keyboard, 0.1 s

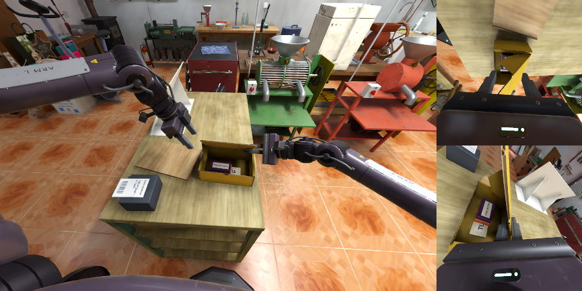R 114 459 424, -83 39 40, 7 -64 76, 8. L -97 385 406, 39 92 8, 8 -12 99, 56. Base. Head 9 46. Camera 605, 0 72 69, 100 0 0

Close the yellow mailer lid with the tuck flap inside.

R> f3 s3 i3 x7 L> d13 r2 s4 i1 j3 x6
